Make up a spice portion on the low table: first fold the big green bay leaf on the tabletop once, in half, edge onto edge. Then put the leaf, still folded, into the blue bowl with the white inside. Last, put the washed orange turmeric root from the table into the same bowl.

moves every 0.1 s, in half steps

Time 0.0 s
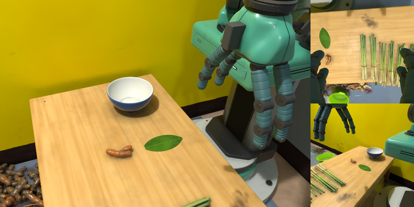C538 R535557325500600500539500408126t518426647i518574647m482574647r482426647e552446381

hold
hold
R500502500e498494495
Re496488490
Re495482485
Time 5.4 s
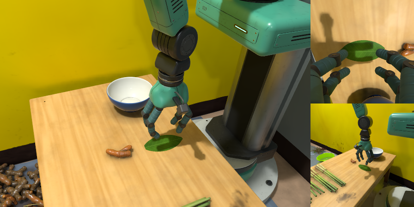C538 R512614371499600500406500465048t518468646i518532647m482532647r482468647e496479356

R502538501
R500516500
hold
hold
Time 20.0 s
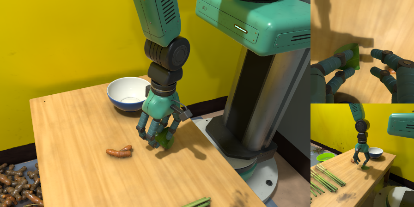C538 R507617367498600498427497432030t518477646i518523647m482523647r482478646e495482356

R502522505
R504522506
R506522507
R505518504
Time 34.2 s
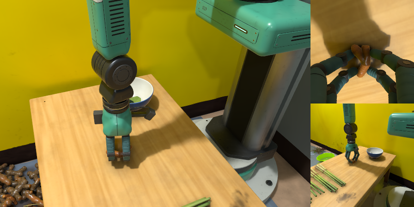C538 R481624359500600500513500401024t518481646i518521646m482515646r482484647e487486363

Rt500507497i500489496m500489495r500512495
Ri500489497m500489496
Rr500511496
hold
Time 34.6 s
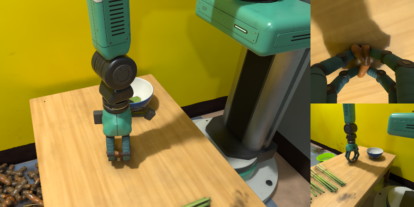C538 R481624359500600500513500401023t518481646i518520646m482515646r482485646e487486363

hold
R500472500500504500500
R498444504500508500500
R496424520500516500500
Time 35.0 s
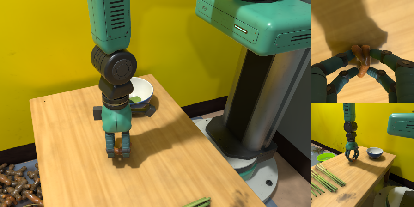C538 R481619359500600500511500401023t518481646i518520646m482515646r482485646e488481364

R495428539500522500500
R494444558500530500500
R492462568500536500500
R490474578501540498500
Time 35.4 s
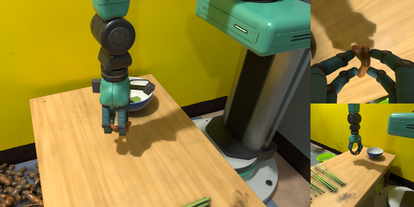C538 R480609367499600500496500400023t518481646i518520646m482515646r482485646e488470373

R488476582500540500500
R489480584500540500500
R492486583500540500500
R495496591500538500500
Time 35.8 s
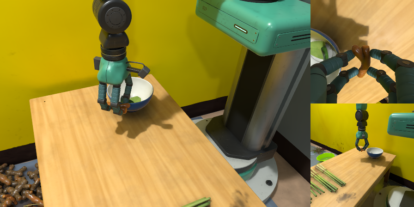C538 R478604385500600500466500406023t518481646i518520646m482515646r482485646e483466386

R499504597500536500500
R503510588500532500500
R503510566500526500500
R502506538
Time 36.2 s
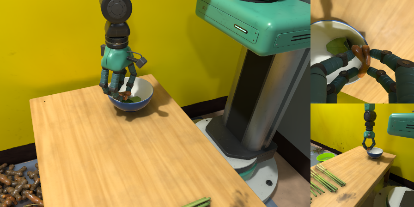C538 R478605401500600500447500415023t518481646i518520646m482515646r482485646e478467401

R500502515
hold
hold
hold
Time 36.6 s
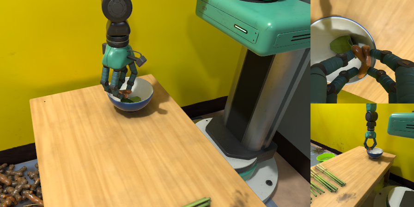C538 R478606403500600500445500417023t518481646i518520646m482515646r482485646e478467403

R504508502
R507518505
R510522508
R509518510500502500500
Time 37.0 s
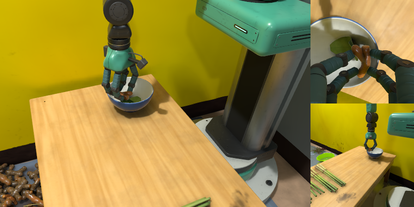C538 R479608404500600500445500416023t518481646i518520646m482515646r482485646e477470403

R510514513
R509512515
R510510517
R512508518
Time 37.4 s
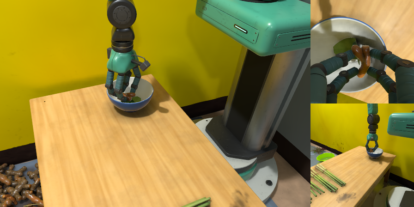C538 R481611407500600500444500417023t518481646i518520646m482515646r482485646e475473406

R514504519
R513504516
R509502510
hold
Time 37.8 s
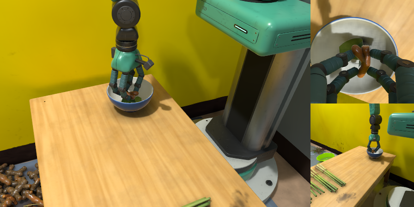C538 R483612410500600500444500417023t518481646i518520646m482515646r482485646e474474408

hold
hold
R505502509509500495500
R512504513515500491500
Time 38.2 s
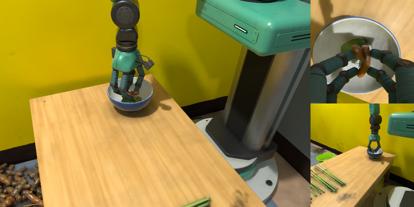C538 R484612411501600503444503417023t518481646i518520646m482515646r482485646e474474408

R518508514518500488500
R519510512516500487500
R517514511515500489500
R513516512517500490500
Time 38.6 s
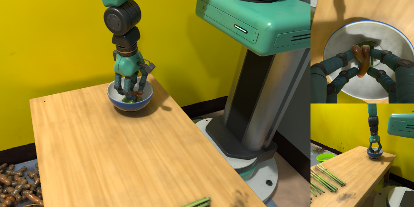C538 R487614413509599513445516418023t518481646i518520646m482515646r482485646e474476404

R511518509515500491500
R508518506509500493500
R506514502506500496500
hold
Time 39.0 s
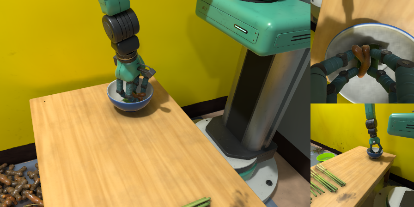C538 R489617414513597519446523419023t518481646i518520646m482515646r482485646e473480401

R500502500
hold
hold
R498506499
R497514497
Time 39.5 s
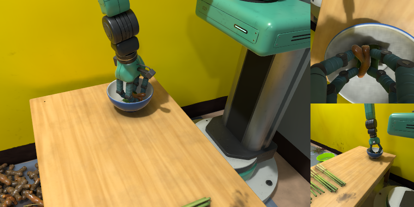C538 R489617414513597520446524419023t518481646i518520646m482515646r482485646e473481400

R497516497
R497514497
R498508499
R498506499
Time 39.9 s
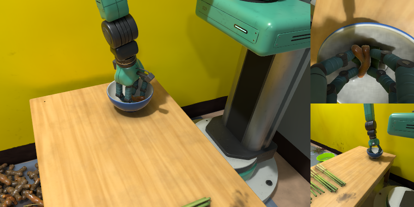C538 R488620414513597520446524419023t518481646i518520646m482515646r482485646e472484399

hold
hold
hold
Rt500493500i500502500m500502500r500496500
Rt500494500i500504500m500504500r500497500
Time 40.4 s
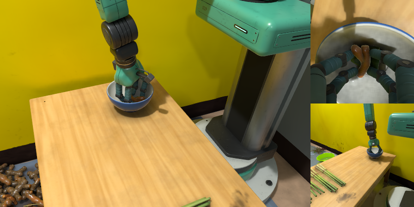C538 R488620414513597520446524419027t518478646i518521646m482516646r482483646e472484400

Rt500494500
Rt500497500r500498500
Rt500499500i500500501m500500501
Ri500499500m500499500
